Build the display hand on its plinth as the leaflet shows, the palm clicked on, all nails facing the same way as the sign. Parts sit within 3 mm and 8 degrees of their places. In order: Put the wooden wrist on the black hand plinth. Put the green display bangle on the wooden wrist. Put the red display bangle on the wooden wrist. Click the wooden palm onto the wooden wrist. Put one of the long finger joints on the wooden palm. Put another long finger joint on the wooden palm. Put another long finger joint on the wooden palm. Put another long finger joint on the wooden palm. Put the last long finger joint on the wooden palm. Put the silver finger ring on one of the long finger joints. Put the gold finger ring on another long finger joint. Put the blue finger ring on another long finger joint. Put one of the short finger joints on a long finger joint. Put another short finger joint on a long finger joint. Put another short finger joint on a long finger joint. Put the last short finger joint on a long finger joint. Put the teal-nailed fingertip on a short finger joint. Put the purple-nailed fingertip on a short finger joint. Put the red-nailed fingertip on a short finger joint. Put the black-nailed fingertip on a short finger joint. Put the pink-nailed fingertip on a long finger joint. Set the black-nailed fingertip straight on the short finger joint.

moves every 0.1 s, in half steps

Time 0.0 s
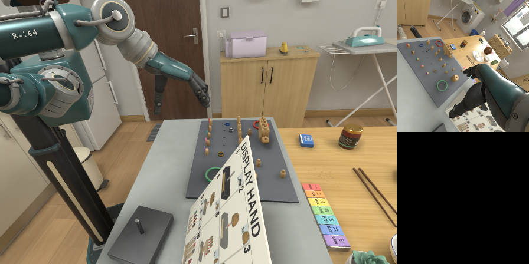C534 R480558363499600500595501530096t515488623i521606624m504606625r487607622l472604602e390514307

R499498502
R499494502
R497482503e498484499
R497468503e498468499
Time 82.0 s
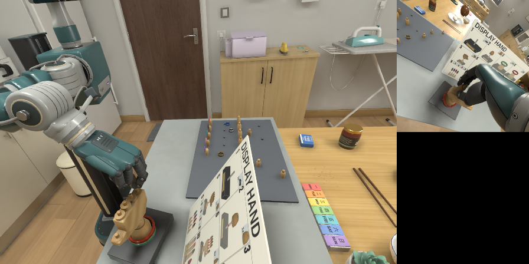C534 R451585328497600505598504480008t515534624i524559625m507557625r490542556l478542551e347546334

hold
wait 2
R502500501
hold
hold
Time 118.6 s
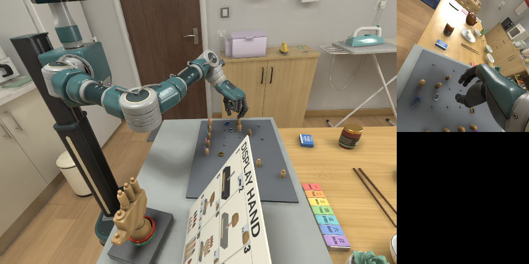C534 R526603427499600500589501454026t515526625i524568626m506567625r490540566l479539560e452562370

R543550566
R526556541
R510552519
R500532506
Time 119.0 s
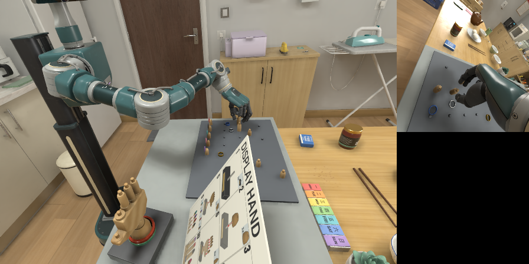C534 R531615435499600500589501454026t515526625i524568626m506567625r490540566l479539560e457567380

R497510500
hold
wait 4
R496498502
Re501492498
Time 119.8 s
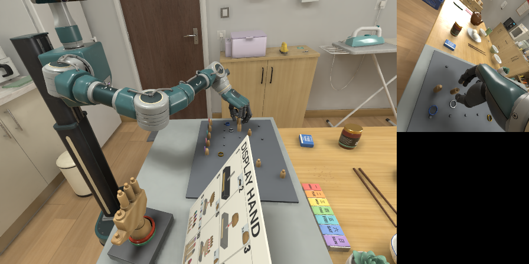C534 R531615435500600501589500454026t515526625i524568626m506567625r490540566l479539560e456568380

R497498500
hold
hold
hold
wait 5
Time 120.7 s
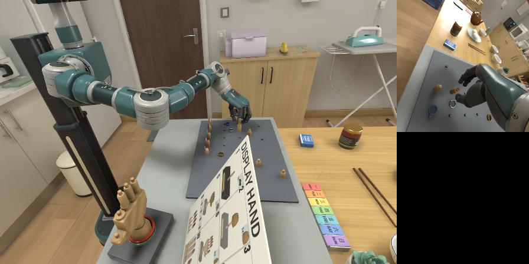C534 R531615435500600501589500454026t515526625i524568626m506567625r490540566l479539560e457567380

R497520503
R497540503
R499544502
R499536502
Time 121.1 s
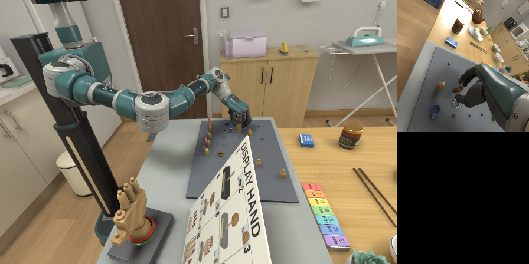C534 R531622435500600501589500454026t515526625i524568626m506567625r490540566l479539560e456570380

R496520502498500499500
R496506502
hold
hold
Rt500507499i500494499m500495500
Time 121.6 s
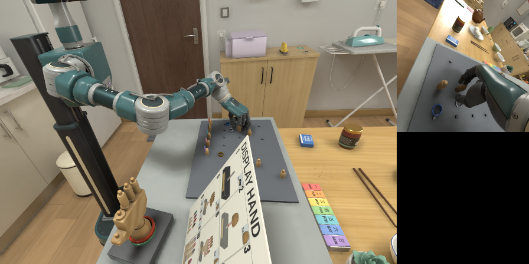C534 R530624435500600500589500454026t515526625i524568626m506567625r490540566l479539560e456572381

hold
Ri500494500m500495500
Rt500504500i500496500m500495500
Rt500503500i500496500m500495500
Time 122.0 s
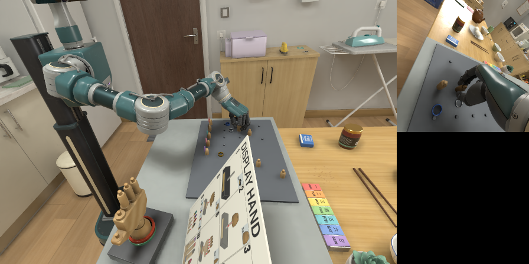C534 R530624435500600500589500454013t515533624i524561625m506561625r490540566l479539560e456572381

Rt500503500i500495500m500495500
Ri500499499m500500499
Rt501507498i499497499m500499499r500500498l500500498
Rt501510497i499496498m500498498r500500497l501500497
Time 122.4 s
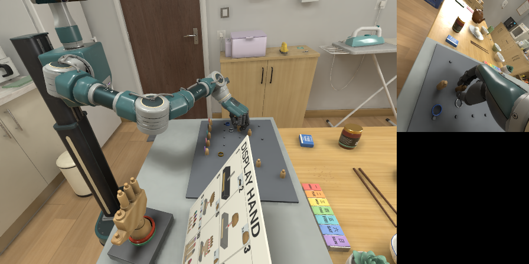C534 R530624435500600500589500454011t515534624i524560625m506559625r490540566l479539559e456572381

Rt501509497
Rt501509497i499493498m500495498r500500497l501501497
Rr500500497
Rm500496499l500500498
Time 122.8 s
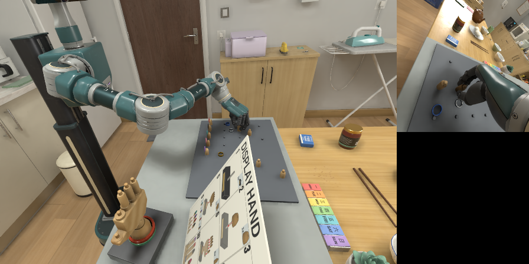C534 R530624435500600500589500454009t515535624i524560625m506559624r490540562l479540556e456572381

Rr500500497l500500498
hold
R499490502r500501497l500501498
R497472500
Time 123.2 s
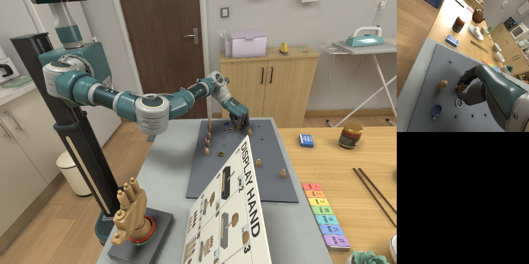C534 R530624435500600500589500454009t515535624i524559625m506558625r490540559l479540553e456571381

R488454487
R472444462r500501499l500501498
R457444439e472472431
R446452424e459474419
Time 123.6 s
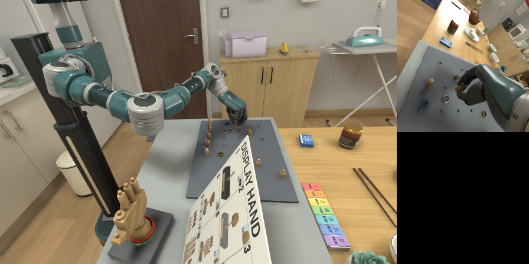C534 R525613427501600500589499454009t515535624i524559625m506558625r490542557l478541551e453567371

R440458419502498501500r499501499e449478416
R439460418
R440460416
R442460418
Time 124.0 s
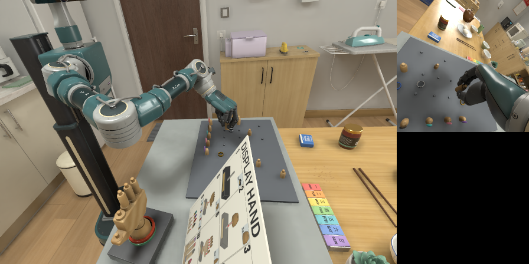C534 R513604409501600501589500455009t515535624i524559625m506558625r490542556l478541551e440562353

R442460418
R440460416
R440458416500498500500
R440458416
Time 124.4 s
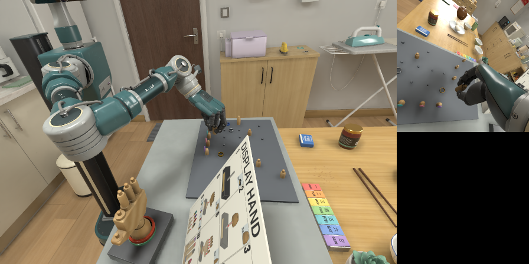C534 R500595390501600501590499456009t515535624i524559625m506558625r490542556l478541551e422558339

R440460416
R442460418
R440458419
R439460418
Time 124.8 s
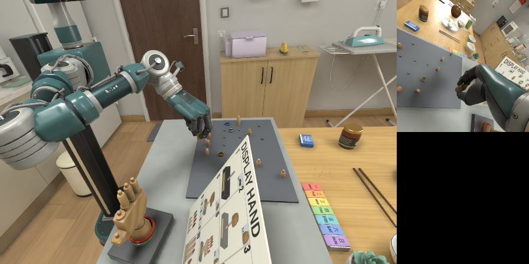C534 R487587372501600501590499456009t515535624i524559625m506558625r490542556l478541551e401552330

R440460416500500500500
R440458416
R440458416502498501500
R442458418
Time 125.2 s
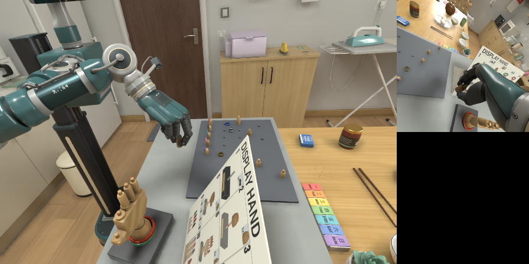C534 R474578354501600501590500456009t515535624i524559625m506558625r490542556l478541551e379547328

R442460418
R440460416e418502509
R437462417501500498500e426510512
R439466415
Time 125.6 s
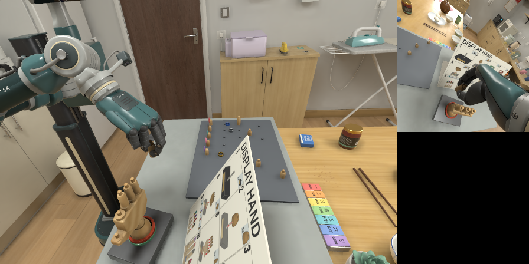C534 R462570335502600502590499457009t515535624i524559625m506558625r490542556l478541551e361547330

R439478415
R439496415
R445526426t502509498m500497499
R461560445
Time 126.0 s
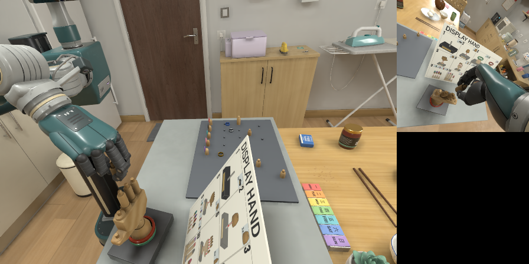C534 R449569317502600502590499457009t515535624i524559625m506558625r490542556l478541551e348547334

R478574468e467510514
R492568488497498500500
R498546499
R500522503500500500500
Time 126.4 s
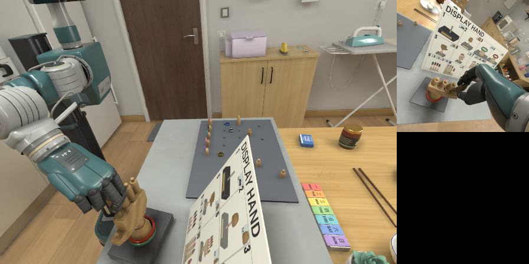C534 R446583313502600502591499458009t515535624i524559625m506558625r490542556l478541551e343548336

hold
hold
R500498503
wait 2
R502498504
hold
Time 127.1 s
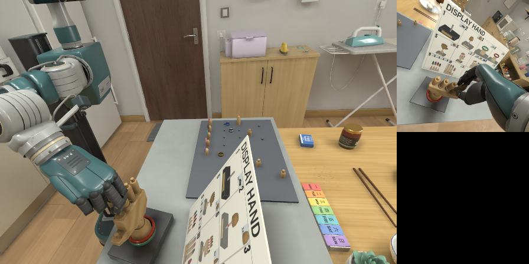C534 R446584313502600502590499457009t515535624i524559625m506558625r490542556l478541551e343548336

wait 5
R500500503
R502502504502500501500
R503506503503500503500
R503506500
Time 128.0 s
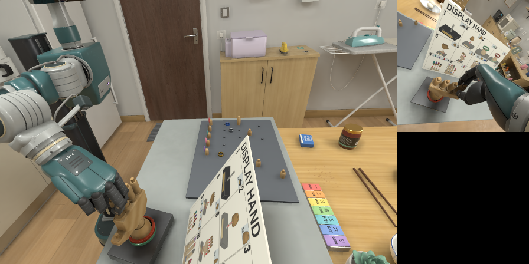C534 R446584313501600503590501457009t515535624i524559625m506558625r490542556l478541551e343548336

R500506500
R500504500
R502504501
R500506503
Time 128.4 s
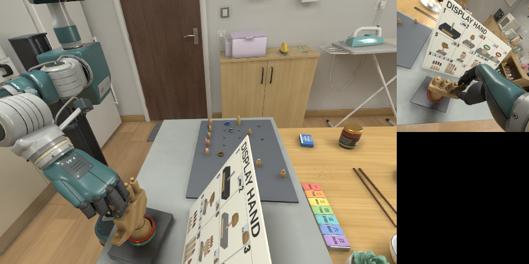C534 R446586312501600503590501457009t515535624i524559625m506558625r490542556l478541551e343548336

R500506503
R502496501
hold
R500496503
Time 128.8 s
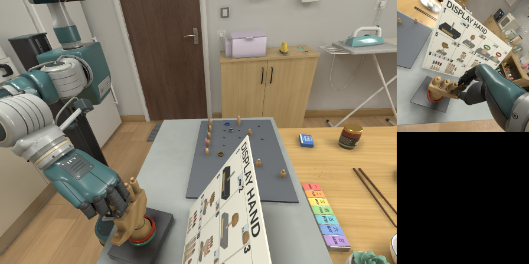C534 R446586312501600503590501457009t515535624i524559625m506558625r490542556l478541551e343548336

hold
hold
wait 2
R500500503
R500502503
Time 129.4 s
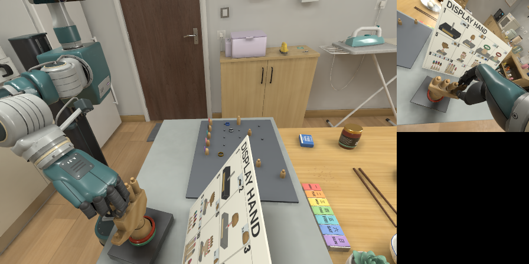C534 R446586313501600503590501457009t515535624i524559625m506558625r490542556l478541551e343548336

hold
R500502503t502509497i498493498m500498500
hold
hold
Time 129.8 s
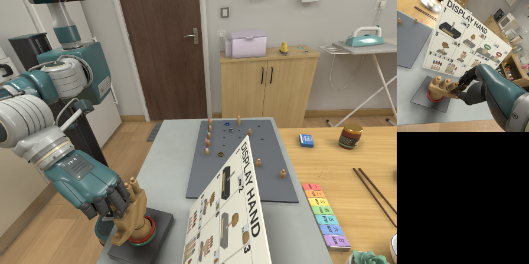C534 R446586313501600503590501457009t515535624i524560626m506558626r490542556l478541551e343548336

hold
hold
R500502503
hold
hold
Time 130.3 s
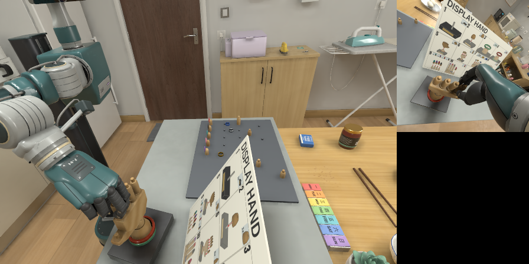C534 R446587313501600503590501457009t515535624i524560626m506558626r490542556l478541551e343548336

hold
R502502501
R502506501
R500510503
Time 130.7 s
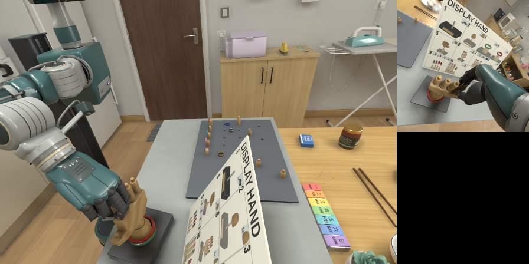C534 R446588313501600503590501457009t516535624i524559626m506558626r490542556l478541551e343548336

hold
R502498501
R500498500
hold
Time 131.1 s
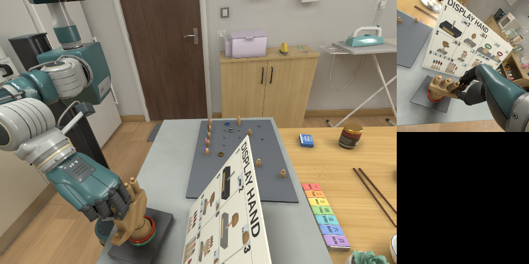C534 R446588312501600503590501457009t516535624i524559626m506558626r490542556l478541551e343548336

hold
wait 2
Rt500507498i499495498m500499499
Rt500502499i500498499
Rt500499500i500501500m500501500
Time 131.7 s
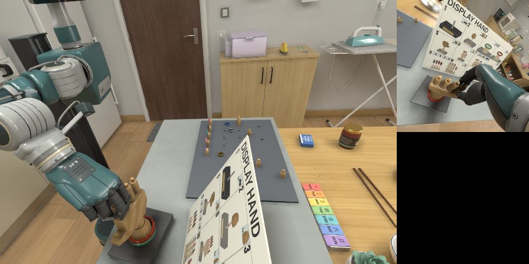C534 R446588313501600503591501457009t515534624i524560625m506558625r490542556l478541551e343548336

Rt500499500i500501500m500501500
Rt500498500i500502500m500502500
Rt500498500i500502500m500503500
Rt500494500i500506500m500507500r500499501l500499501
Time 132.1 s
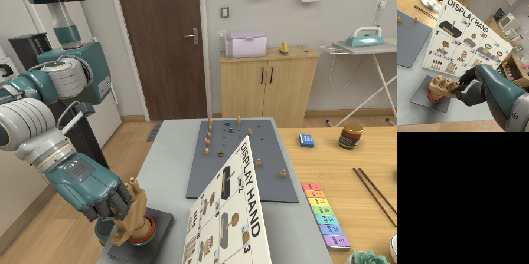C534 R446588312501600503590501457014t515532624i524562626m506560625r490542556l478541551e343548336

Rt500495500r501497503l501497503
Rt500497500i500503500r500499506l500499504
Rr500499505l501499503
Rl500501504
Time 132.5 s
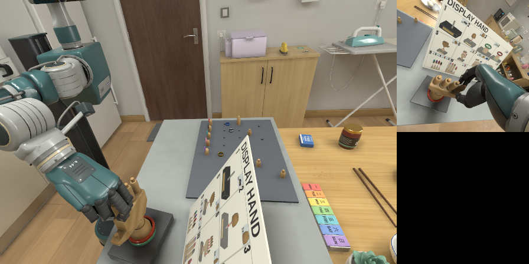C534 R446588312501600503590501457024t515527624i524566626m506566625r490540561l478540555e343548336

Rr500500502
Rr500500502l500500503
Rr500500502
Rr500500502
R500496503t500499500i500501500m500501500r500500502l501500501
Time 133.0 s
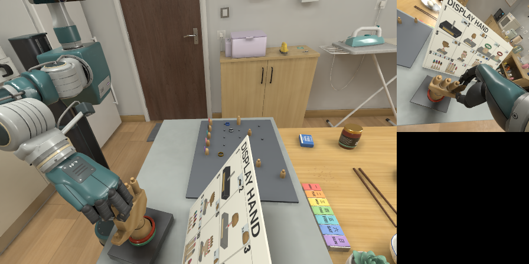C534 R446588312501600503590501457024t515527624i524566626m506566625r490540565l478539558e343548336

R500478503
R502456504
R507434514l500500501
R516426527
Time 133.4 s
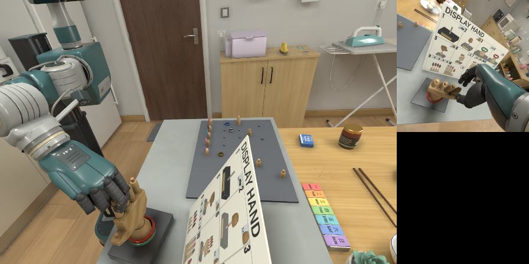C534 R447579313501600503590501457025t515527624i524567626m506567626r490540566l479539559e345547335

R532448554
R548478579
R556500591
R558514592e558504482
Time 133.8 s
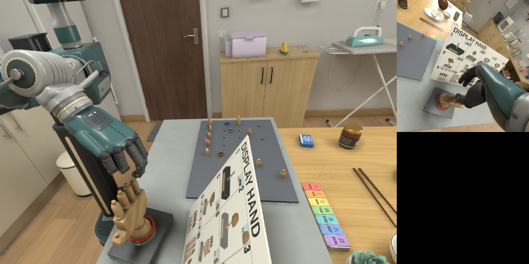C534 R456573328500600503590501457025t515527624i524567626m506567626r490540566l479539560e354545332

R556522591
R555524590498498499500
R555524590
R555524590
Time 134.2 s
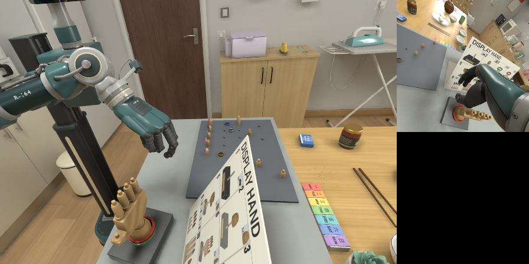C534 R468578347501600502591500458025t515527624i524567626m506567626r490540566l479539560e369546328

R555526590500500500500
R552526590
R552524590
R552524590497500500500
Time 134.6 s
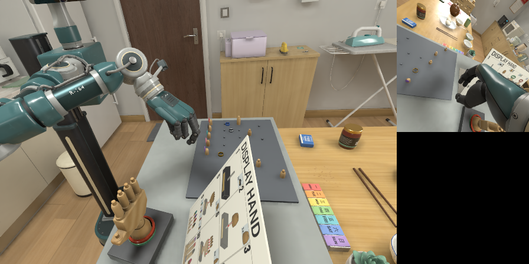C534 R480584366500600502591501458025t515527624i524567626m506567626r490540566l479539560e390550328

R552524590
R552526590e601516530
R552526590
R552522590
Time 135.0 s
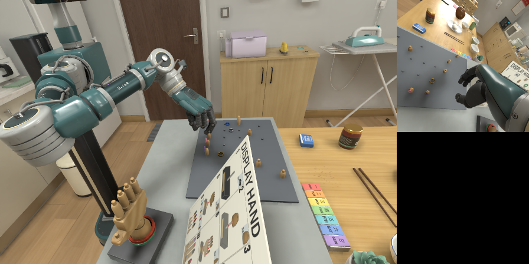C534 R492590385500600501591501458025t515527624i524567626m506567626r490540566l479539560e413554334

R552524590
R553524588
R552526590498500499500
R550526589
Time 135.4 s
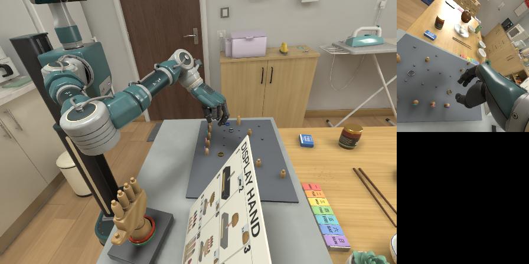C534 R504595404500600501591501458025t515527624i524567626m506567626r490540566l479539560e433559347

R550524589e572512570
R552524590e566508573
R552524590498500499500
R550524589
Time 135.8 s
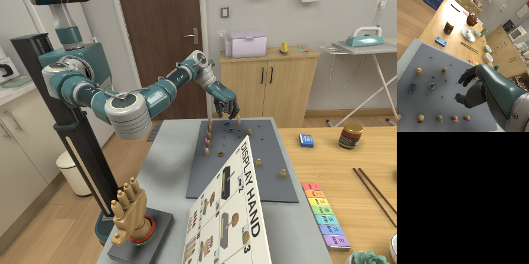C534 R516601423500600500591500458025t515527624i524567626m506567626r490540566l479539560e449561364

R550524589
R552524587
R549528584
R542534576e529508583
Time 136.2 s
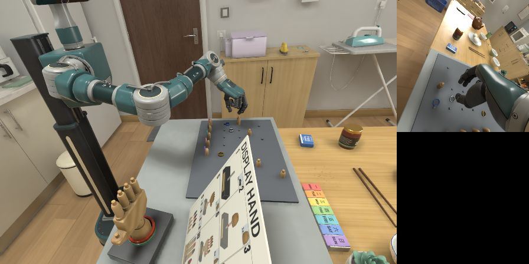C534 R528607441499600500591501458025t515527624i524567626m506567626r490540566l479539560e458565383

R528540550
R513542525
R502528507
hold
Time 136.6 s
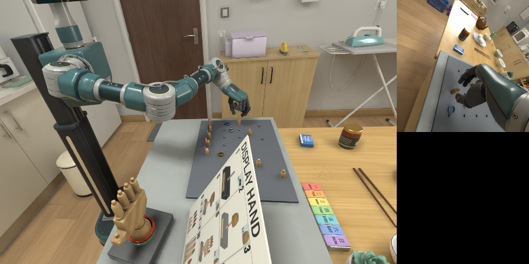C534 R532615448500600500591500458025t515527624i524567626m506567626r490540566l479539560e460567391

R499500502
R499500502
hold
hold
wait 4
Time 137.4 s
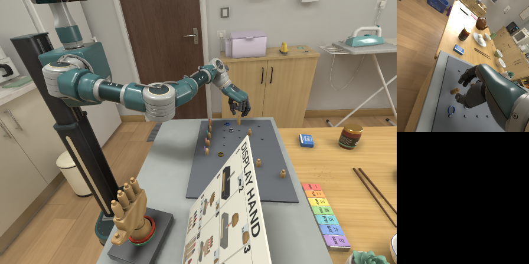C534 R532615448500600500591500458025t515527624i524567626m506567626r490540566l479539560e460567391

R494498500
hold
hold
R499500502
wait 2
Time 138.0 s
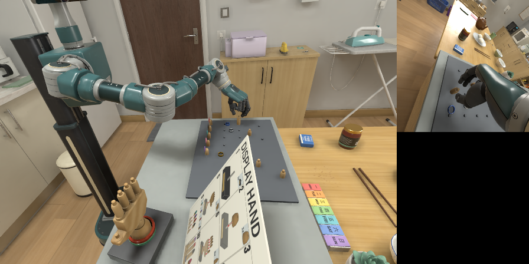C534 R532615448500600500591500458025t515527624i524567626m506567626r490540566l479539560e460567390

hold
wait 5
R499520502
R499542502
R499546502
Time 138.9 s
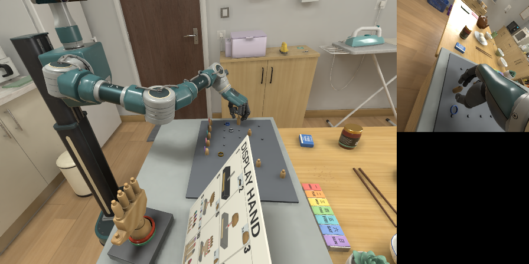C534 R532621448500600500591500458025t515527624i524567626m506567626r490540566l479539560e460570391

R499536502
R497520500
hold
R499500502
hold
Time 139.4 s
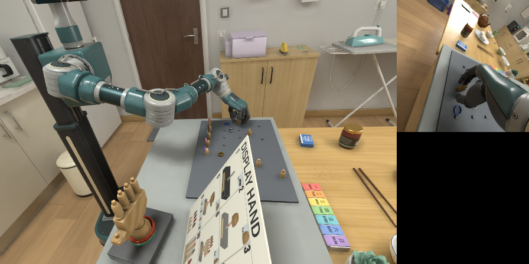C534 R532625448500600501591500458025t515527624i524567626m506567626r490540566l479539560e459572391

Rt500503500i500496500m500497500
Rt500505500i500494500m500495500
Ri500494500m500495500
Rt500504500i500494500m500494500
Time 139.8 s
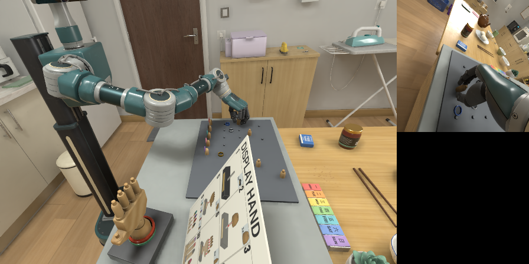C534 R532625448500600500591500458017t515531624i524562626m506563626r490540566l479539560e459572391

Rt500504500i500494500m500494500
Rt500504500m500495500
Rt500501499i500498499m500499499
Rt500505498i499497498m500498498r500500499l500500499
